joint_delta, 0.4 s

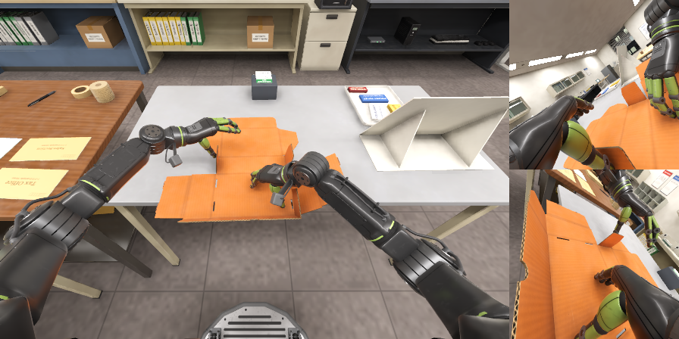R joints 34 24 -46 102 41 -69 0, 471 -39 796, 2 0 -100, 65 76 1, 96, tips 15 -13 123, 21 104 125, 4 105 125, -12 107 121, -28 104 102. L joints 51 32 -52 65 124 -40 -75, 625 99 874, 30 -53 -79, -39 69 -61, 96, tips 16 12 123, 21 -106 124, 4 -106 126, -13 -107 122, -27 -103 103. Torso joints 399. Base. Head 0 50. Camera 98 0 1363, 64 0 -77, 0 -100 0

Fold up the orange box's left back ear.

R504496495489503491499500t500501500i500501499m500504501r500500500l500500500 L540448428466424533577499t499499501i500501500m500500500r500500500l500498500 B500500500 E501500
